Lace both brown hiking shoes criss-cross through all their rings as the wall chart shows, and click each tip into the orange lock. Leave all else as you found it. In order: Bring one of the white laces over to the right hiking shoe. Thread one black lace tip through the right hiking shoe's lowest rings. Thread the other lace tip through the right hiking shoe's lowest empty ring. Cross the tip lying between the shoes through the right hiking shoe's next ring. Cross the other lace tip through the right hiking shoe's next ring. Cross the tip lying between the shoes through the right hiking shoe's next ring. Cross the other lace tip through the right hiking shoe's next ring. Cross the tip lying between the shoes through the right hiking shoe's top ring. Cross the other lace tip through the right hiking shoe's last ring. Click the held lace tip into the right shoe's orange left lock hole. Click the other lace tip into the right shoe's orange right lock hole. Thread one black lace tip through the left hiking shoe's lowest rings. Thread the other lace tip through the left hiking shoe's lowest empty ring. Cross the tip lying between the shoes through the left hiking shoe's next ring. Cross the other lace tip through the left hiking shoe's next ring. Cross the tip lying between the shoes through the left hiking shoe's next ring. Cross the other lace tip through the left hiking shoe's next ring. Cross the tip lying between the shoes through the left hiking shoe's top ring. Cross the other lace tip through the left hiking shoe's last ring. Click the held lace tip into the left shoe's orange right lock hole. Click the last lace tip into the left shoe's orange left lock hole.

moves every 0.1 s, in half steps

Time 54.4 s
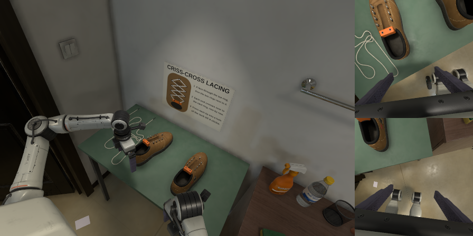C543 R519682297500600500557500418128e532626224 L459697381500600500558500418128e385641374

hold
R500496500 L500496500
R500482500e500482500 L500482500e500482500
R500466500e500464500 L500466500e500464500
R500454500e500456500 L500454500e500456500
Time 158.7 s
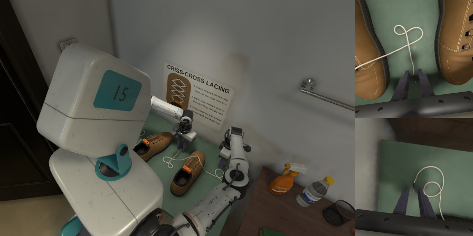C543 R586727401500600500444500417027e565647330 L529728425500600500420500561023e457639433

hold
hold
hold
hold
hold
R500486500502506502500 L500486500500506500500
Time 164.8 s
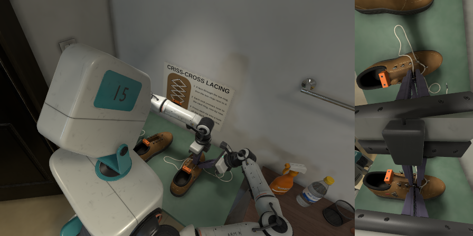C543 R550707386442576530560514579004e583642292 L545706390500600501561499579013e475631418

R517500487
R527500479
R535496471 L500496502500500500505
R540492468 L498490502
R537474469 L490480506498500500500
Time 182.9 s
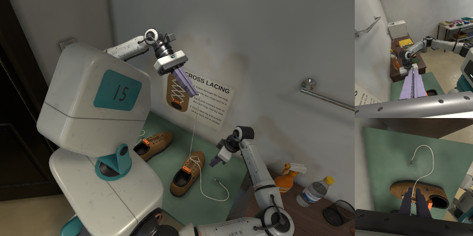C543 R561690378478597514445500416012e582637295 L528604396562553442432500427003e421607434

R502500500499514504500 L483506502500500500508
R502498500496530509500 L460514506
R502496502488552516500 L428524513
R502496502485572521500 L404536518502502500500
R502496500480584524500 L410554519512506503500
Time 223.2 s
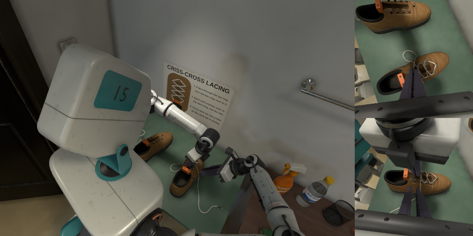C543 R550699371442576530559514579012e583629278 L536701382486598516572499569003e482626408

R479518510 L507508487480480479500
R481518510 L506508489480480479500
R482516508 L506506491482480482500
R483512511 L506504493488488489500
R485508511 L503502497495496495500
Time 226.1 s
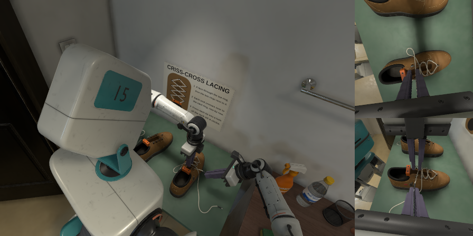C543 R555694366442575532561513578004e582630273 L534697382503600498559500581011e470626422

R492382498513508505500 L446456541487494483500e402482565
R476364505519512508500e484468450 L436460547486494479500
R469354512522514511500 L436464547486494481500
R464352513524514511500 L449470536487494485500
R464356513526514514500 L471484520492496492500
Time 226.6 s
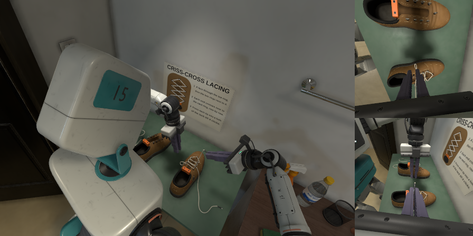C543 R548655368443562553570503572004e578623259 L519687394521597487554499584011e440625438

R469370512522510513500 L488494510
R475390511514506509500 L497498503500500500500
R482420508509504506500 L500500502
R487454505
R495478503
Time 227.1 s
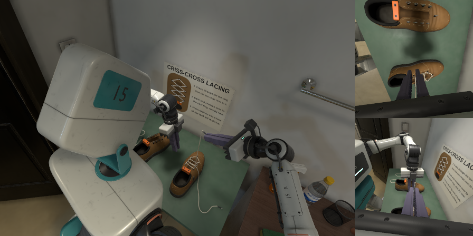C543 R542633370442553562573500568004e577619257 L518687394522597486554500584011e437625439

hold
hold
hold
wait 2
R513508487500500500508 L500500500494488501503
R529516471 L502498502487470503500
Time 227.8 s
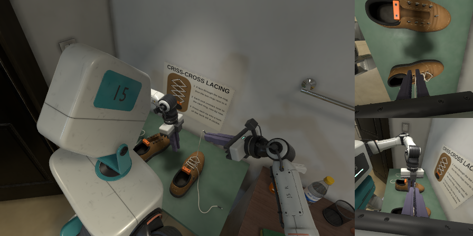C543 R543632370442553562573500569004e576620256 L518687394522597486553500585011e437626439

R550528450e492524461 L503498505480446506500
R566544435497500495500 L503496505472426508500
R556566441489496483500 L501496506465416511500
R537592461480494471500 L500498508462412514500
R516616485468490458500 L498502510462412516500e471500504
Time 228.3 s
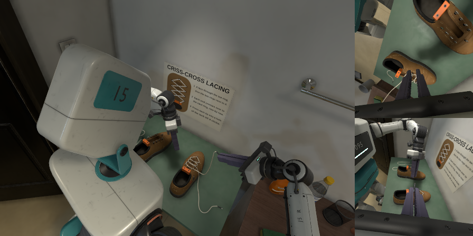C543 R556645356445560558572497570004e575626247 L518686395526594477493526596014e431628440

R498630502462488451500 L496502507461414518500
R492632508459486446500e515454573 L495500505458414522500
R490632508458486448500e511446588 L493500503458414524500
R485624501461486453500 L493500503458416526500
R480614489468486460500 L492502500455418527500
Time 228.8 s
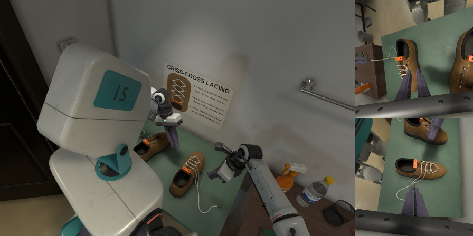C543 R555684356480596520559495581004e578615268 L517686397533587464418545535014e422628441

R472598469474486470500 L492502498454420531500
R469584452482488480500 L493502496454420533500
R479578444487490487500 L493500496453422535500
R492576441490490492500e505514503 L491498494451424536500e474496498
R514574444493492494500e513538478 L493498492451426538500
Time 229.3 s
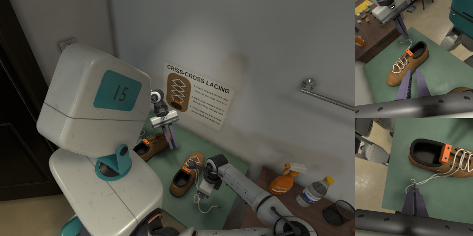C543 R549709344498600502548499588004e579615279 L515687396538580453413513452014e415629441

R536570448497494497500e519570451 L494498490453430539500
R549564455498494498500e514574444 L496498491460442532500
R552552466e505558450 L495498493470458524500
R549538474e500542455 L497498497482478515500
R544526477 L500500500492492507500
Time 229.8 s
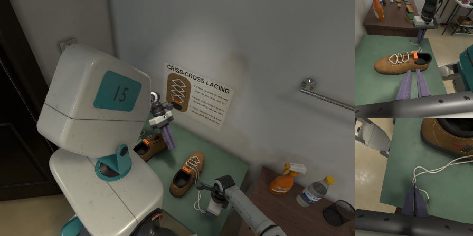C543 R561725333500600500545500589004e582631265 L513686394542573446447472420014e411629441

R539516480
R536510483
R527506488
R516502491500500500521
R507500495
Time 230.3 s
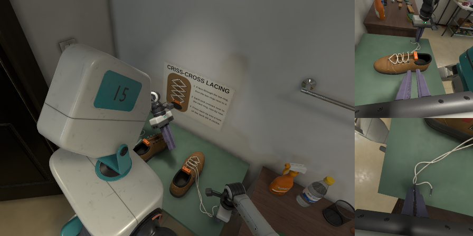C543 R569727329500600500545500589004e580634259 L514686394541573446448471420014e412629441

hold
hold
hold
hold
R500498502
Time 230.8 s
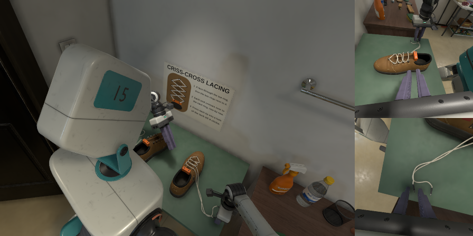C543 R570727329500600500545500589026e580634259 L514686394541573446448471420014e412629441

R501490506
R501478513
R502472537500498500500
R505472561500496500500
R506490559
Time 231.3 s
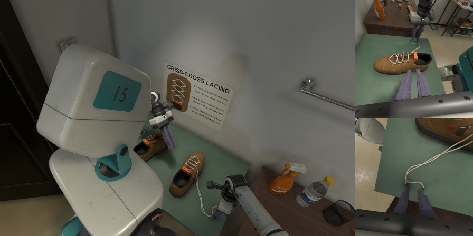C543 R570722335500600500544500590026e582631266 L514686394541573446448471420014e412629441

R502510546500498500500
R501518525500498500500
R500516508
R502510500
hold
